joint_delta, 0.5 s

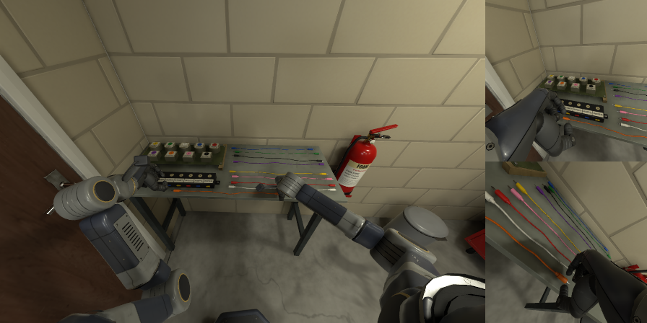R joints 47 53 -87 90 19 -72 49, 564 -219 19, 2 -15 -99, 99 -11 3, 10, tips 18 29 106, 18 65 108, 7 43 74, -10 40 66, -21 39 60. L joints -12 31 29 123 6 -101 20, 500 218 221, 34 -43 -84, -88 -46 -12, 10, tips 18 -29 106, 18 -64 108, 6 -43 74, -10 -40 66, -22 -39 60. Torso joints 606. Base. Camera 118 -8 625, 75 -6 -66, -8 -100 0

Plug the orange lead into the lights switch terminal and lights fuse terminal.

R478497508469493509509501t500500500i500501500m500500500r500501499l500500500 L500500500500500500500501t500500500i500500500m500500500r500500499l500500500 B500500500
